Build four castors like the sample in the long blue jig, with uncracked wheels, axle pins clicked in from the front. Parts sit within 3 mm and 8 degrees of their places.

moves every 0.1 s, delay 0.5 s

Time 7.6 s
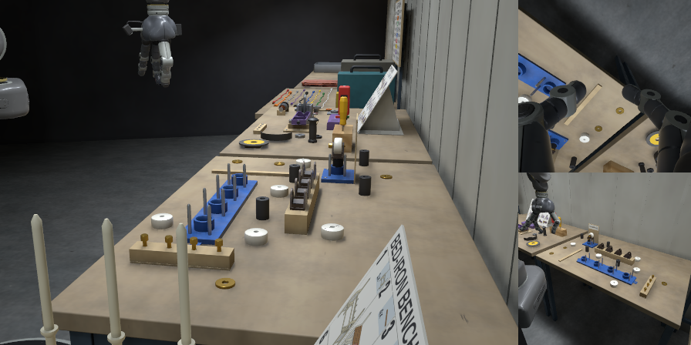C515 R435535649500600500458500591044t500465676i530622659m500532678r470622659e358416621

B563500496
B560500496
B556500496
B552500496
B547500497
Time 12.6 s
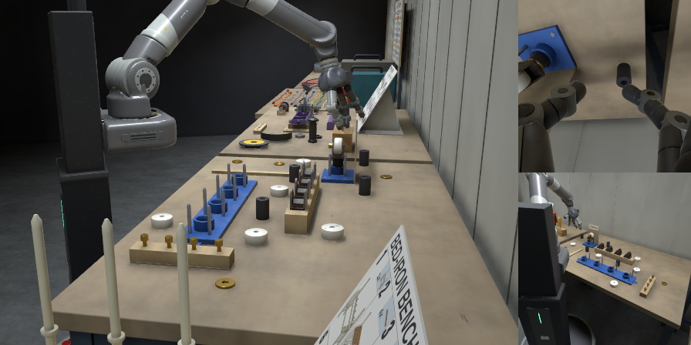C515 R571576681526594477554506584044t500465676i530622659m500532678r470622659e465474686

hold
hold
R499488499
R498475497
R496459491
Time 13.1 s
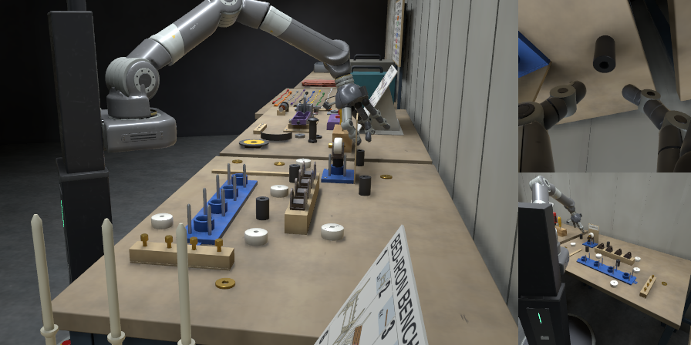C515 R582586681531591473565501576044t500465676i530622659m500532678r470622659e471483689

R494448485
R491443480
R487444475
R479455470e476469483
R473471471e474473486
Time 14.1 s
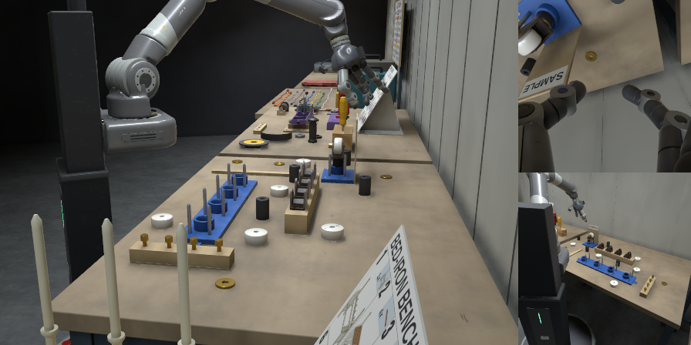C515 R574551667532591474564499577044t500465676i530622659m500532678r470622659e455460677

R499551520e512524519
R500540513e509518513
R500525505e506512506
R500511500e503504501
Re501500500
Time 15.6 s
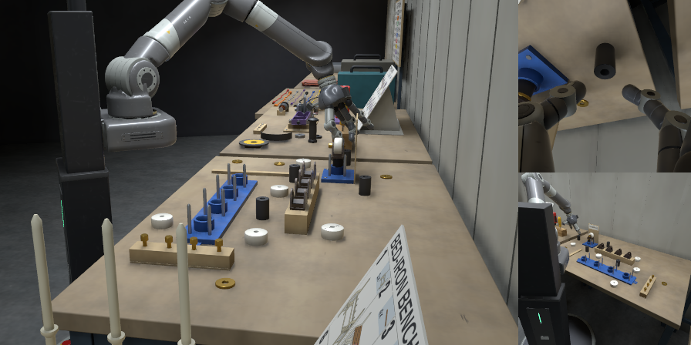C515 R568588683531591474565500576044t500465676i530622659m500532678r470622659e462477692

Rt500505500m500495500
Rt500505500m500495500
Rt500501500m500495500
Rt500504499m500495499
Rt500512496i500495505m500483494r500495505
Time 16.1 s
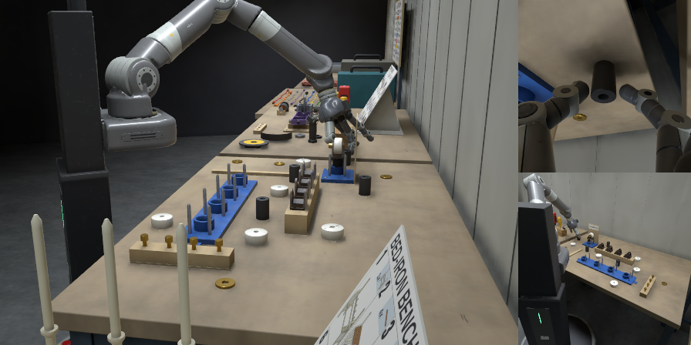C515 R569598683531591474565500576035t500470676i530624657m500528678r470624657e465481694

Rt500520492i500493506m500472487r500493506
R500495500t500522491i500493506m500468485r500493506
R499488500t500522491i500490508m500468485r500490508
R496480498i500494505r500494505
R492474494501502500500i500495503r500495503
R482467486502506500500
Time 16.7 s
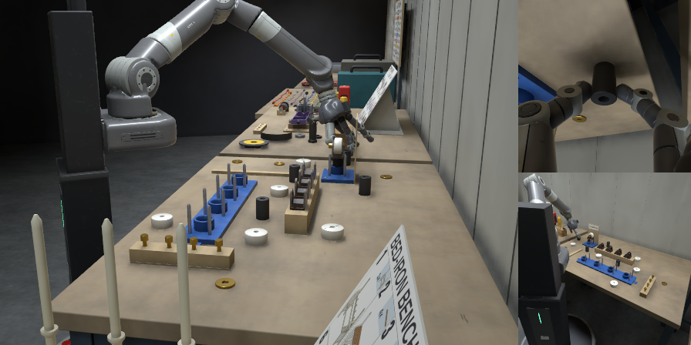C515 R569598683531591474565500576026t500474676i530623659m500523678r470623659e465481694

R472460479503509501500i500497502r500497502e473468487
R465458474504511501500i500494504r500494504e470466484
R463460472505514501500
R462462471505516502500i500497502r500497502
R461464470505518502500
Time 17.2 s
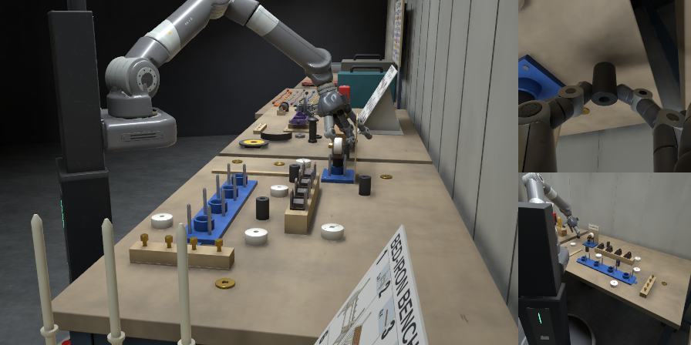C515 R566589681531592474566499575024t500475675i530609669m500522677r470609669e459473690

R459469469504520502500
R457478467504521503500i500501499r500501499
R456495466505523503500
R455510465504524503500e484490486
R454518465503524503500i500498501r500498501e488494491
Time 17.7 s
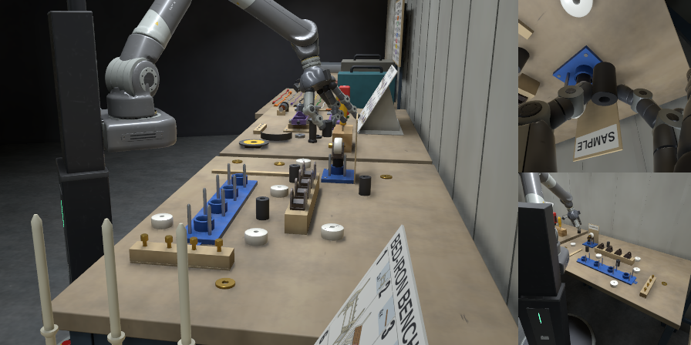C515 R547567666523594476583494556024t500475675i530604673m500522677r470604673e442454678

R454520466503524503500
R454520465502524503500i500496502r500496502
R454520465502523503500
R454520466501521503500
R455520466500519503500i500497501r500497501e499498496
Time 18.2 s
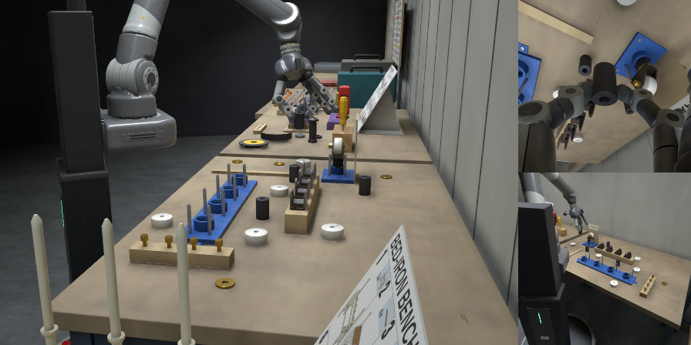C515 R523564648511597478598493517024t500475675i530605672m500522677r470605672e430445667

R458521468500517503500e502500499
R462521472500514502500t500521492i500497501r500497501e506501499
R473518480499508501500i500496501r500496501e508502501
R486514489499504501500e510503503
R495507496e507503503
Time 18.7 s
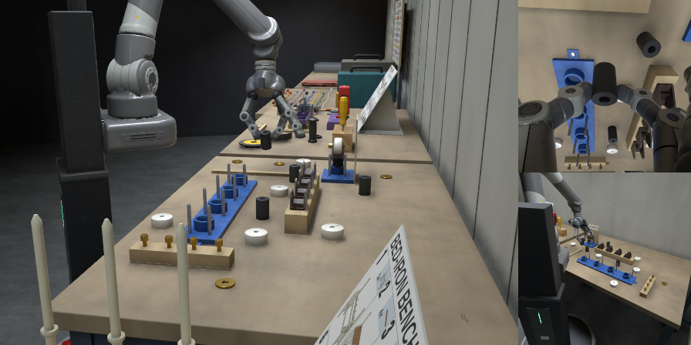C515 R498575629498598481597497475024t500475675i530600674m500522677r470600674e427442661

R499502499e502502502
hold
hold
hold
R500499500
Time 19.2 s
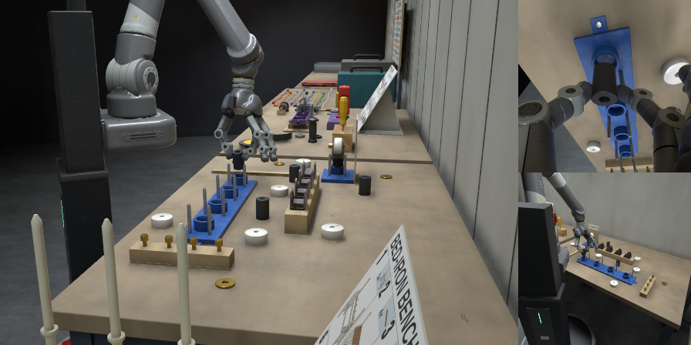C515 R483585617491598481590500457024t500475675i530594676m500522677r470594676e431443661

R501502501
R502507503
R502509502
R500507499
R500505499497500501500
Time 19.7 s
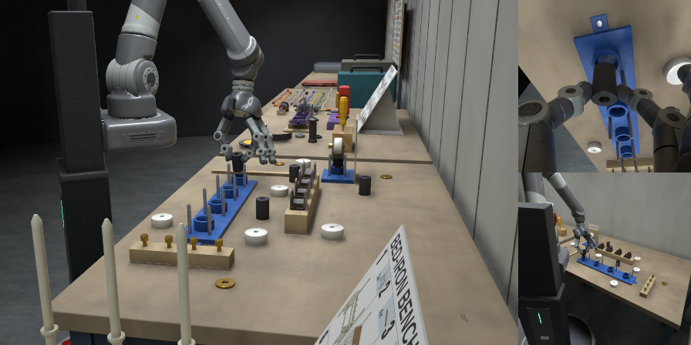C515 R483585617491598481590500457024t500475675i530594676m500522677r470594676e431444661

R501504502492500503500
R503505506489500505500
R503508507488500506500
R502511504491500505500
R501512503
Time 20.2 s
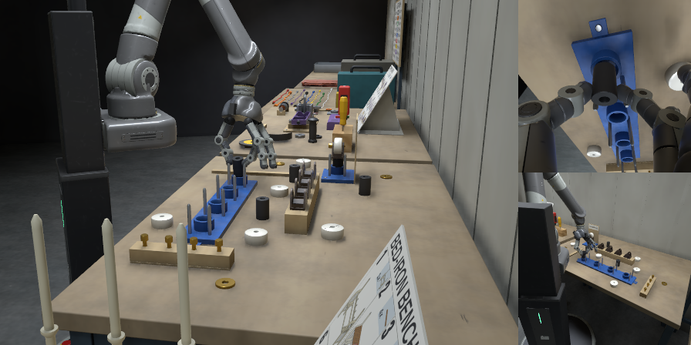C515 R483589617490597479590500457024t500475675i530594676m500522677r470594676e436446665

R499510500t500511497m500483494
R499505500t500499500m500499500
R500501501t500499500m500501500
Rt500498499m500502500
R500501500500500500500t500497500m500503500
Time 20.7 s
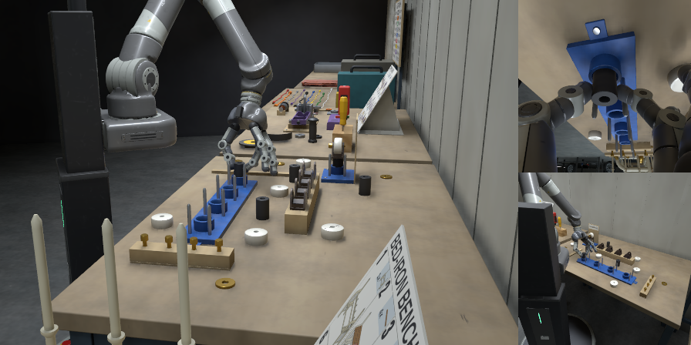C515 R484594620483591463590500457024t500475675i530594676m500523677r470594676e442457683

Rt500493500i500509496m500507500r500509496
Rt500493500i500519490m500509501r500519490
Rt500495500i500517490r500517490
Rt500498500i500516489m500502500r500516489
R500494500i500512491r500512491
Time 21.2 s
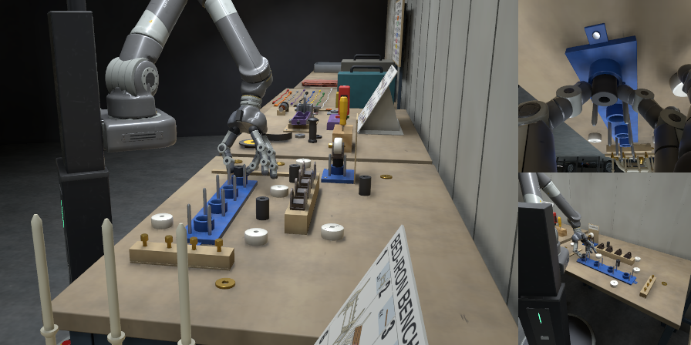C515 R484595620483592463590499457029t500472675i530594676m500525677r470594676e443458683

R500486500i500511492r500511492
R504478501502497501500i500506496r500506496
R511474503504491504500i500503497r500503497
R519475506507483507500i500501499r500501499
R525480508511474510500
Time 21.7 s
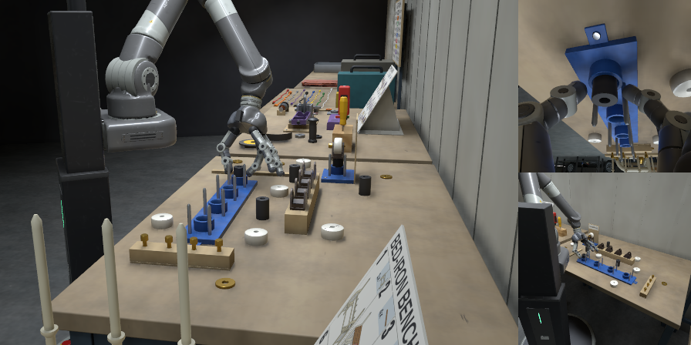C515 R484595620483592463590499457043t500466676i530617662m500532678r470617662e442457683

R527486508514468511500
R527491508515466511500i500504496r500505496
R526495508515466509500
R524499508515466508500r500502498e518502484
R523502507515466507500i500505496e519504487
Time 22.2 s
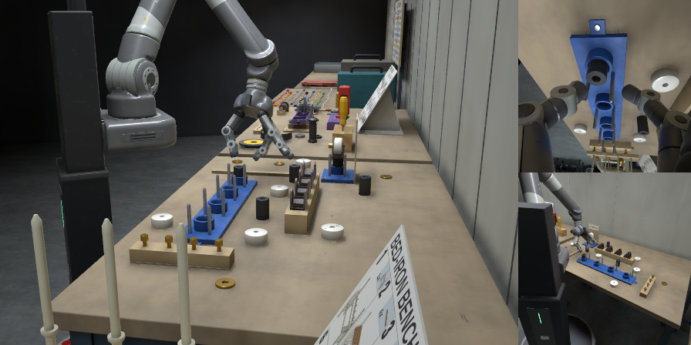C515 R491582622483594469598512482043t500466676i530621660m500532678r470621660e438449671

R524504507516466505500e520505485
R524504507516466504500i500503497
R525504507516465503500
R526506508515466502500
R527508508514469501500
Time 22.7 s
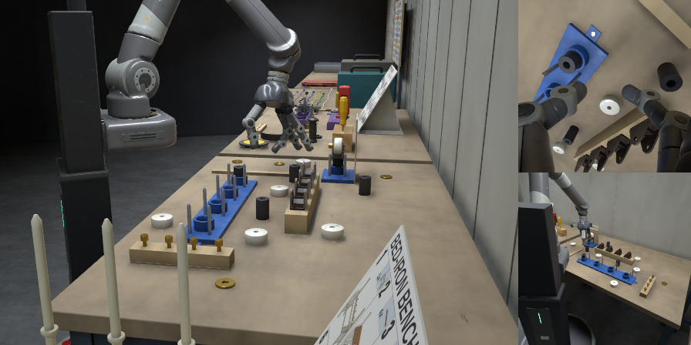C515 R505580627481597484583525550043t500466676i530622659m500532678r470625657e447449660

R524510508512475500500
R516511505508484499500
R508509503504492499500
hold
hold
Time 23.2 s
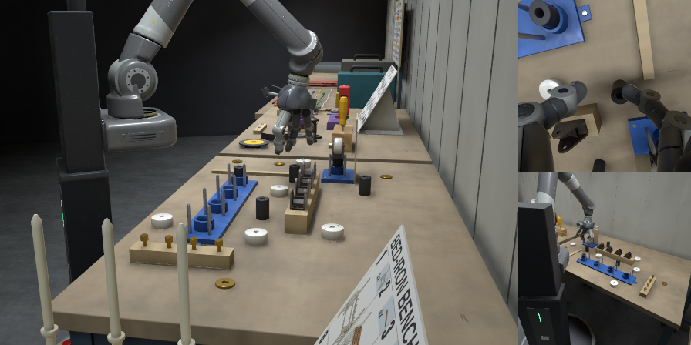C515 R519583632479598499533507594043t500466676i530625656m500532678r470625657e459453652

hold
R501508498
R502516498
R502521499
R501520499t500504500m500497500
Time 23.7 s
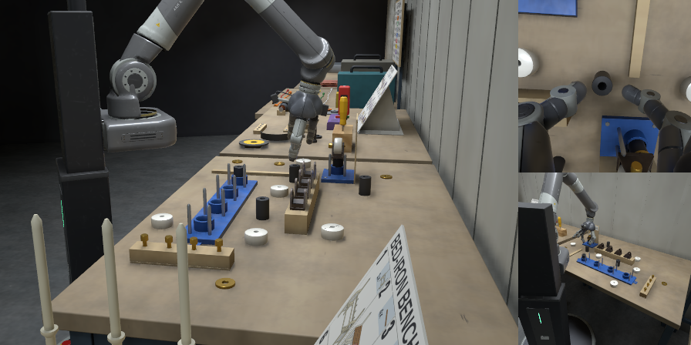C515 R524587634479598504518500598043t500466676i530625656m500532678r470625657e464456649

R500516499m500496500
R500511500t500504500m500496500e506506504
R500506500t500504500m500496500
R500502500t500504500m500496500
Rt500504500m500496500
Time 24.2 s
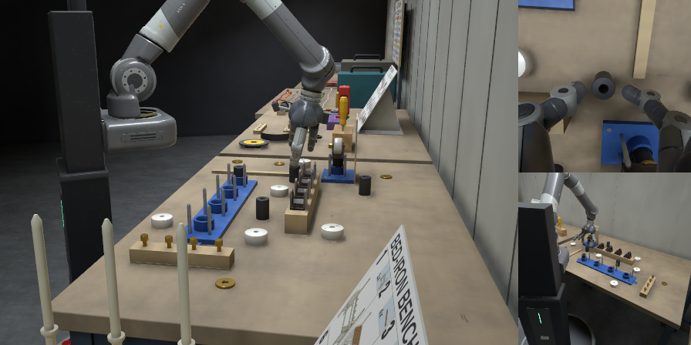C515 R525595633479598504518500598042t500466676i530625656m500532678r470625657e469460650

Rt500504500m500496500
Rt500499500m500500501
Rt500507498i500497503m500489497r500497502
R500499501t500515495i500493506m500477491r500493506
R500495500t500522492i500493506m500468486r500493506
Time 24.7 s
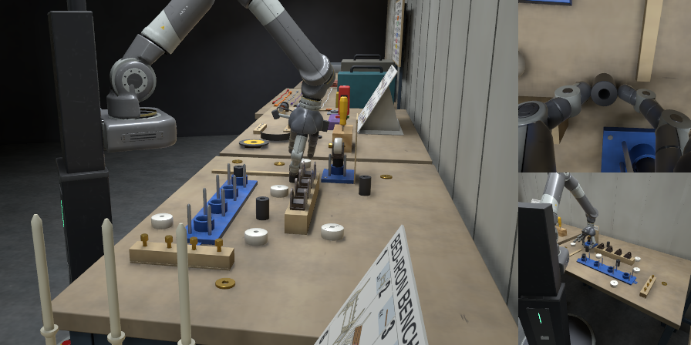C515 R525598633480598504518500598030t500472676i530625656m500526678r470625657e471462651

R499489499500501500500i500492506m500470486r500492506
R494482494499504500500t500522492i500492506m500468486r500492506
R486478488498509499500t500521492i500492506r500492506
R474475477496520498500i500492505r500492505
R464475468494531497500i500492505r500492505
R461477464493537497500i500492505r500492505
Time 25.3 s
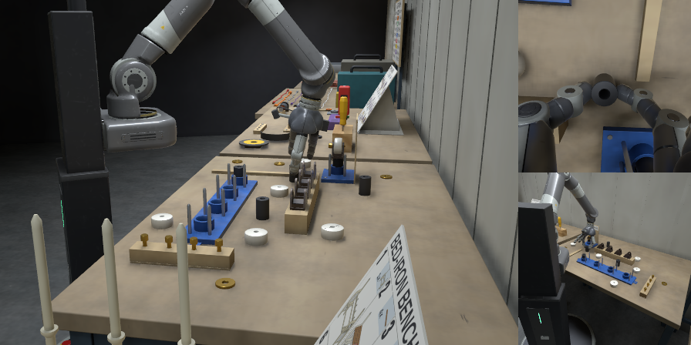C515 R525597633480598504518500598025t500475675i530619662m500523678r470618662e469460650

R462480465493539497500i500492505r500492505
R463481467494540497500i500492504r500493504
R463483468495540496500e461484490
R463490466495540496500e466487489
R463500466496540497500i500496501m500468485e473491486
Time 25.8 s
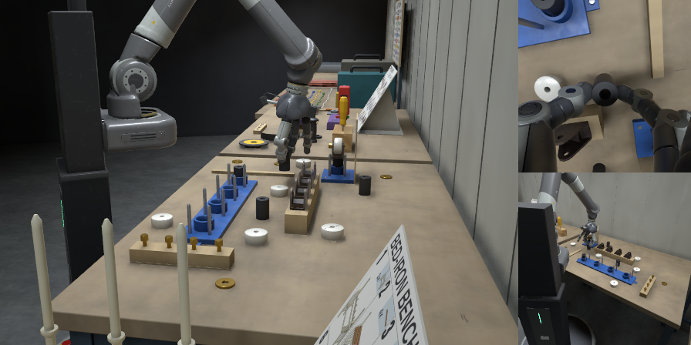C515 R512584621485599503553505585025t500475675i530607670m500523678r470606671e453448646

R463511465497537497500e485496488
R464519466498531497500
R474519476498521498500
R486515487498510499500
R495509495499503500500
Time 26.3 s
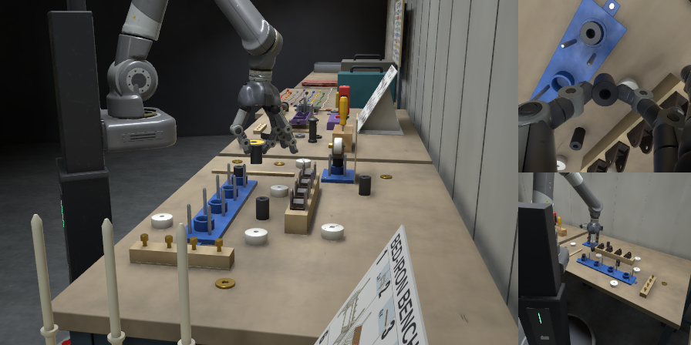C515 R492577603496600502597504524025t500475675i530597675m500523678r470598675e433440639

hold
R500499499
hold
R500500500
R500505501
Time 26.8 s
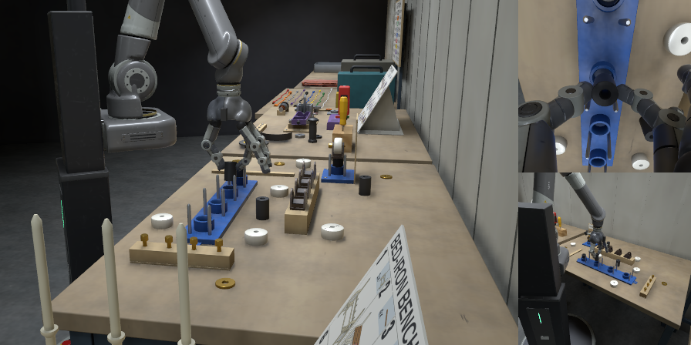C515 R479586590500600500598500482025t500475675i530594676m500523678r470598675e436441637

R500508501
R499507501
R499504502502500499500
R499502499507500498500e510504492
R499503495512500498500
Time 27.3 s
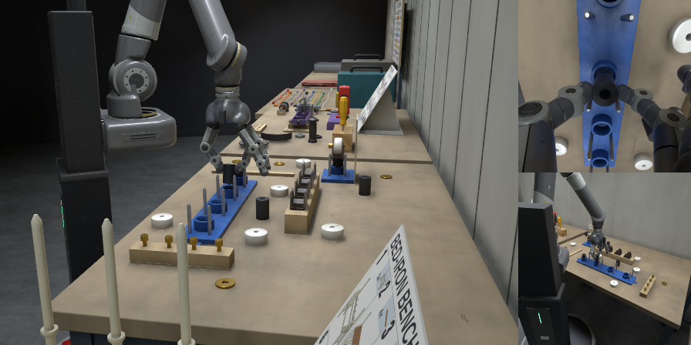C515 R478586590500600500598500482025t500475675i530594676m500523678r470598675e437441637

R500507493513500497500
R499509494511500497500
R499510496506500498500
R499511499502500500500t500516495m500475490
R499507500t500505498m500491497
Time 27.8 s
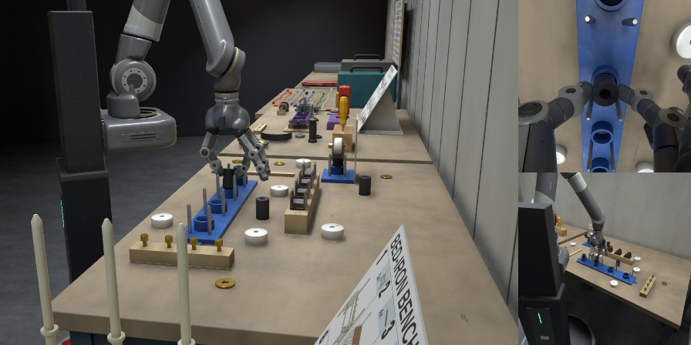C515 R478589590502600507598500482025t500475675i530594676m500523678r470598675e443443634

R500502500t500499500m500501500
Rt500498500m500502500
Rt500497500m500503500
Rt500496500m500503500
Rt500493500i500514493m500506500r500513492
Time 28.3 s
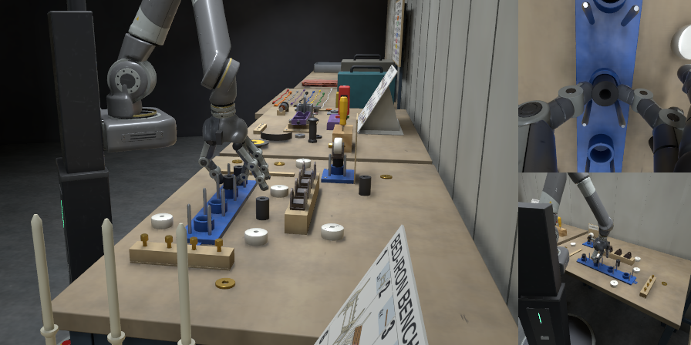C515 R478595588504598520598500482025t500475675i530594676m500523678r470598675e452447628

Rt500495500i500517491r500519488
Ri500521488r500520487
R500499500i500514490r500514489
R499493500t500499500i500512491r500508493
R500486500i500508493r500505496
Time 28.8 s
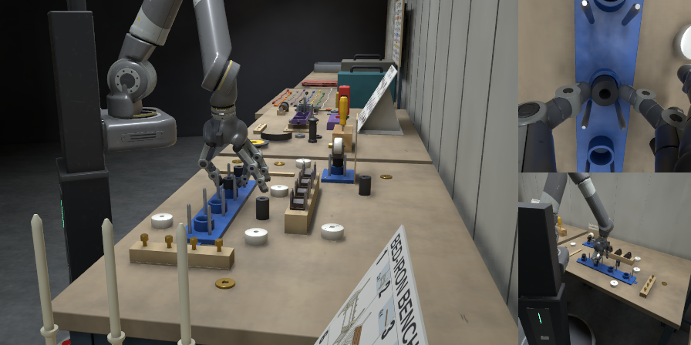C515 R478595588504598520598500482034t500470676i530594676m500528678r470598675e452447628

R500484501i500506495r500503497
R500486500
R500492500r500501499
hold
hold
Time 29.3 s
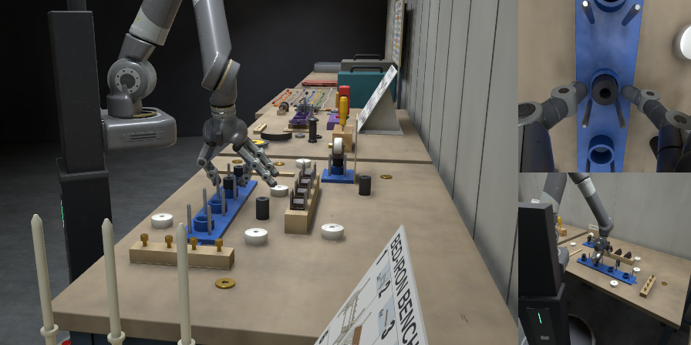C515 R478593588504598520598500482042t500466676i530620660m500532678r470622659e448446629

hold
Re497499497
Re494498493
Re492498492
Re492498492
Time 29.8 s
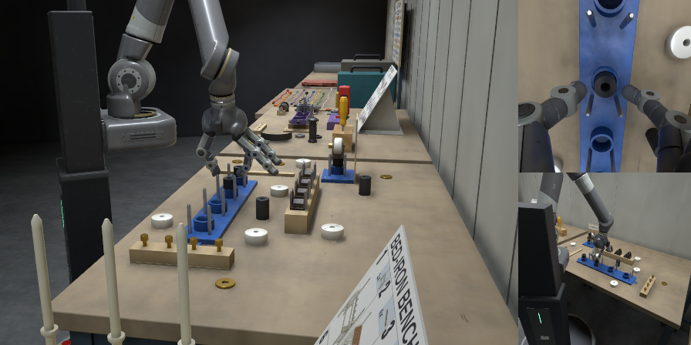C515 R478588588504598520598500482043t500466676i530624657m500532678r470625657e445444629

Re492498492
hold
Re496499496
hold
hold
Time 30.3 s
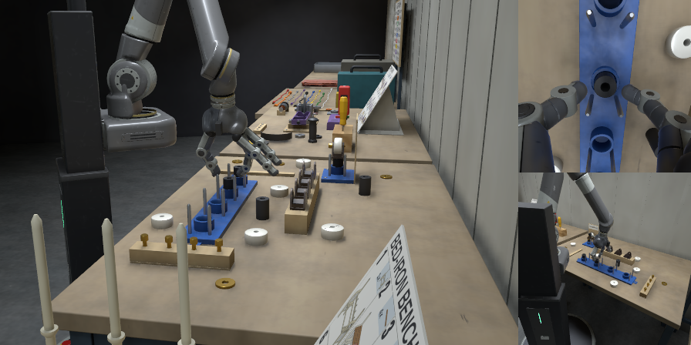C515 R478588588504598520598500482043t500466676i530624657m500532678r470625657e442443626

hold
R507492501500501500500m500501500
R516485502500503500500
R531480504499506501500
R545480506498509503500
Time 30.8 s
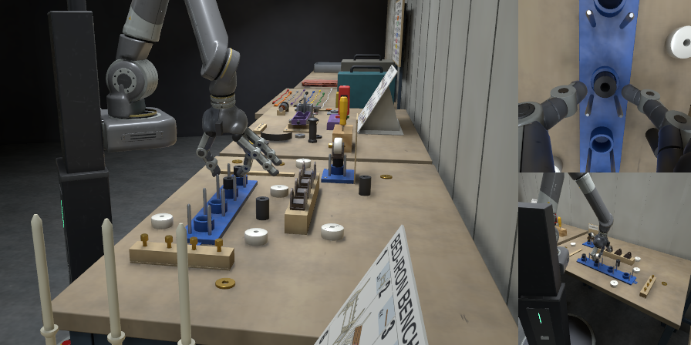C515 R478588588504598520598500482043t500466676i530624657m500532678r470625657e440443624

R554481507497511503500
R556483507497513503500
R557489507497515503500
R559495507497516502500
R559499507496517502500
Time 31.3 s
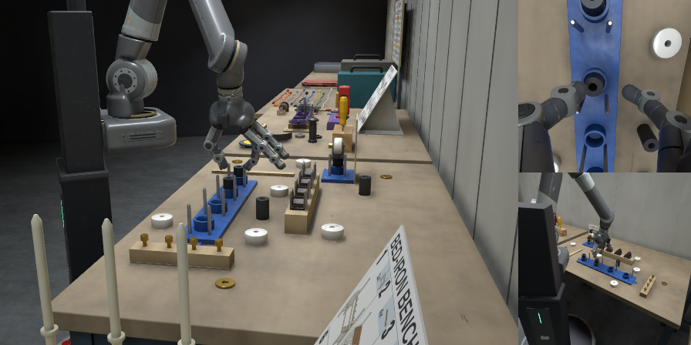C515 R488581589504598518597500475043t500466676i530624657m500533678r470625657e440442628

R559499507496517502500
R559500507496517501500
R559502507496516501500
R558508507496515500500
R556515507496514500500e539538513
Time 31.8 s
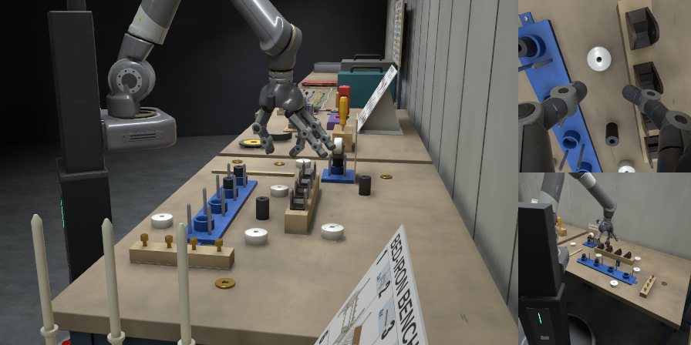C515 R519575593502599511586504450043t500466676i530624657m500533678r470625657e456450635

R552520506497512500500e537540510
R546521505497509499500
R531518502498505499500
R516514500499502499500
R506507499500501498500
